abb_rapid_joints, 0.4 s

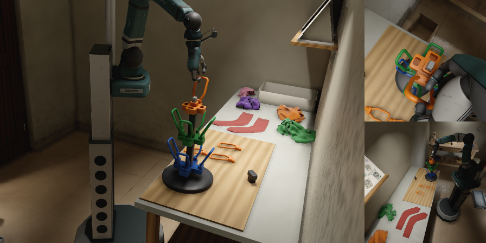R joints 53 5 108 57 79, 361 -344 1334, 49 33 -81, -47 -68 -56, 15, tips 17 26 107, 17 68 108, 6 44 74. Torso joints 848. Base. Camera 64 -1761 1727, 14 91 -39, 99 -13 7
MoveAbsJ [53.3,4.7,108.0,57.1,78.6], vmax, fine, tool0;
g_MoveTo 14.8;
Set_thumb [17.3,25.9,106.8];
Set_index [17.4,67.7,107.5];
Set_middle [6.4,43.6,74.0];
Set_torso [848.2];
Set_base [0.0,0.0,0.0];

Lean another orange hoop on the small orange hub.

MoveAbsJ [54.2,-3.6,114.9,57.4,72.7], vmax, fine, tool0;
g_MoveTo 14.4;
Set_thumb [17.2,26.0,106.8];
Set_index [16.6,68.0,107.3];
Set_middle [6.5,43.7,74.2];
